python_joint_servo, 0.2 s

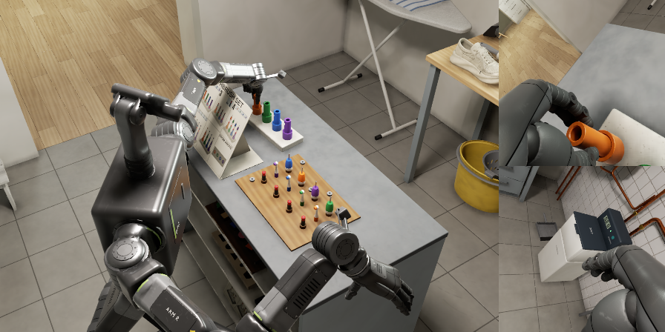R joints 93 44 -65 91 -114 90 -139, 559 -235 389, 0 0 -100, 100 0 0, 96, tips 15 -12 123, 21 106 124, 4 106 125, -13 107 122, -28 104 102. L joints 27 91 -64 48 74 -49 81, 180 880 99, -1 3 -100, 25 -97 -3, 19, tips 15 -30 124, 24 -64 125, 6 -63 125, -10 -43 56, -22 -42 50. Torso joints 383. Base. Camera 384 -917 1398, -10 73 -68, 99 11 -3
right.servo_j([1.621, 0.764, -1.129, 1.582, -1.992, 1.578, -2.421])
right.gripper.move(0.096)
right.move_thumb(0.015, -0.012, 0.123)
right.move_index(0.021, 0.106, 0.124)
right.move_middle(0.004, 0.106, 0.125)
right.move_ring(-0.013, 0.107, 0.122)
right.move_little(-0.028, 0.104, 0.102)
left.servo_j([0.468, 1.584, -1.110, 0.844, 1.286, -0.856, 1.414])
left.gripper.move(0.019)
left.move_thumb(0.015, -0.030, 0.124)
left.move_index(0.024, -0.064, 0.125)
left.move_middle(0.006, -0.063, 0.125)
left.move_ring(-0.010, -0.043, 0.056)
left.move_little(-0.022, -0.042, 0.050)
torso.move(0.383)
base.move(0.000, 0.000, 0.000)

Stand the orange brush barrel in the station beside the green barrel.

right.servo_j([1.622, 0.763, -1.129, 1.582, -1.992, 1.578, -2.420])
left.servo_j([0.468, 1.580, -1.111, 0.839, 1.286, -0.855, 1.412])
left.gripper.move(0.005)
left.move_thumb(0.015, -0.031, 0.124)
left.move_index(0.024, -0.063, 0.124)
left.move_ring(-0.010, -0.043, 0.055)
